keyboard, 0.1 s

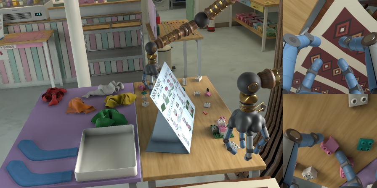R 16 888 2083, 0 100 0, -99 0 17, 45, tips 0 -33 179, 146 0 158, 0 32 179, -146 0 158. L 344 750 1070, 0 100 0, 100 0 -9, 60, tips 0 40 179, 40 0 179, 0 -40 179, -40 0 179. Base. Camera 909, -3 41 91, 100 8 0

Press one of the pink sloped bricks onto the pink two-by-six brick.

R> x8 thumb 0 1 0 middle 0 -1 0
